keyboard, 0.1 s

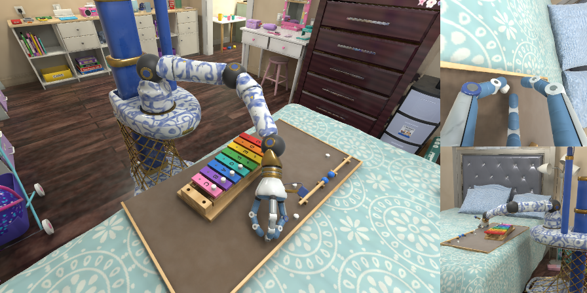R 142 551 296, -11 54 -83, -89 -42 -15, 29, tips 0 -23 147, 20 12 146, -19 11 146. Base. Camera 597, 1 64 77, 100 -1 0

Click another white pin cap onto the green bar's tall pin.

> f2 s1
